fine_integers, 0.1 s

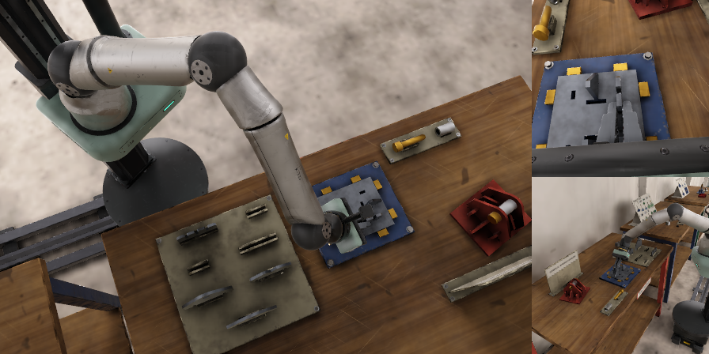R 712 179 38, 32 60 -73, 88 -48 0, 6. Camera 693 -165 1045, -21 27 -94, 77 63 0
71185,17903,3820,-22469,-13398,-8875,586

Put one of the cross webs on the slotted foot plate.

71191,17907,3727,-22522,-13409,-8764,1785
